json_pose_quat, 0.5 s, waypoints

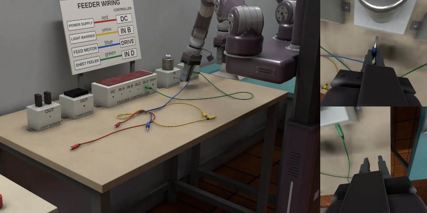R 455 -324 103, 0 1 -100, 1 -100 -1, 28. L 495 -79 56, 19 16 -97, 0 -99 -17, 13. Base. Camera -676 1542 613, 60 -73 -33, -77 -64 2
{"right": {"position": [0.455, -0.324, 0.103], "rotation": [0.003, -1.000, -0.004, -0.001], "gripper": 0.028}, "left": {"position": [0.495, -0.079, 0.056], "rotation": [0.084, -0.992, 0.008, -0.093], "gripper": 0.013}, "base": [0.000, 0.000, 0.000]}

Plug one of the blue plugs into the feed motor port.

{"right": {"rotation": [0.002, -1.000, -0.006, 0.000]}, "left": {"position": [0.495, -0.079, 0.052], "rotation": [0.083, -0.992, 0.008, -0.093], "gripper": 0.000}, "base": [0.000, -0.001, 0.000]}
